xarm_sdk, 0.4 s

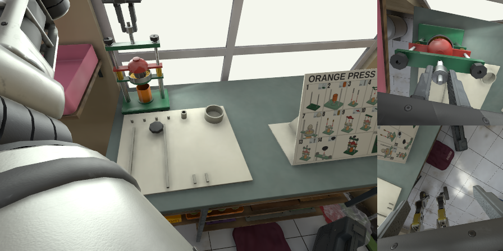R 505 -211 406, 0 0 -100, 0 -100 0, 110. L 443 617 326, 0 0 -100, 71 -70 0, 26. Base. Head 41 48. Camera 99 52 540, 50 44 -74, 66 -75 0
right.set_servo_cartesian([505.3, -210.7, 406.5, -179.8, -0.1, 0.0])
right.set_gripper_position(850)
left.set_servo_cartesian([443.4, 617.1, 325.6, 180.0, 0.0, 45.3])
left.set_gripper_position(198)
base.move(0.0, 0.0, 0.0)
head.move(41.4, 48.0)

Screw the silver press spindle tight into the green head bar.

right.set_servo_cartesian([505.1, -210.9, 406.9, -179.8, -0.1, 0.0])
left.set_servo_cartesian([442.7, 616.5, 324.8, 180.0, 0.0, 43.2])
left.set_gripper_position(0)
base.move(-0.1, 0.0, 0.0)
